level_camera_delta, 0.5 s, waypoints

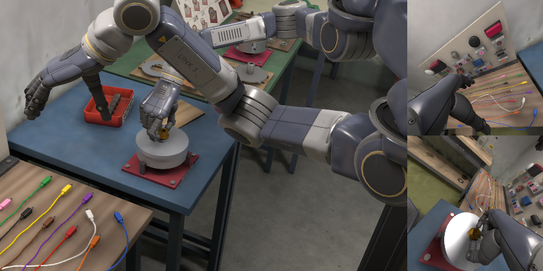R -38 712 979, 0 100 0, -48 0 -88, 19, tips 17 23 106, 17 71 107, 6 43 74, -10 40 66, -22 39 60. L -183 465 693, 0 100 0, 100 0 -8, 96, tips 15 12 123, 21 -106 124, 4 -106 125, -13 -107 122, -28 -104 102. Base. Camera 803, 6 58 81, 100 -9 0

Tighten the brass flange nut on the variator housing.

R500501497500372500501t500500500i500501500m500500500r500500500l500500500 L500500500500500500500 B500500500
